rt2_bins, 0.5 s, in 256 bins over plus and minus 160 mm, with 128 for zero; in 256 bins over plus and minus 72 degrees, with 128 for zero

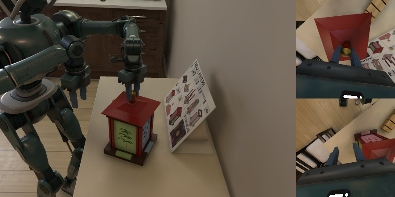R 411 -147 318, -1 1 -100, -13 99 2, 44. L 529 26 285, 0 2 -100, 25 97 2, 28. Base. Camera 981 -742 895, -37 73 -57, 88 48 5

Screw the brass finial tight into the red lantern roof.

0 128 128 128 128 128 128 152 128 128 127 129 127 134 254 128 128 128
